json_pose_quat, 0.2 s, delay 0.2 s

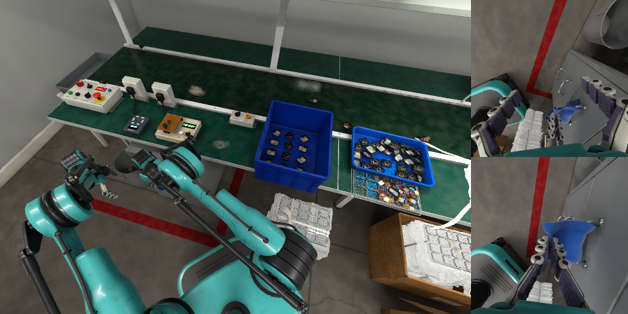R 658 111 539, 7 7 -99, 69 -72 0, 5. L 707 281 596, -3 -14 -99, 98 -18 0, 116. Camera 38 -32 1524, 48 -27 -84, -48 -88 0
{"right": {"position": [0.658, 0.111, 0.539], "rotation": [0.021, -0.926, -0.373, -0.048], "gripper": 0.005}, "left": {"position": [0.707, 0.281, 0.596], "rotation": [0.045, 0.767, 0.638, -0.055], "gripper": 0.116}}

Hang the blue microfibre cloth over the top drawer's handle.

{"right": {"position": [0.655, 0.115, 0.539], "rotation": [0.022, -0.926, -0.373, -0.047], "gripper": 0.045}}
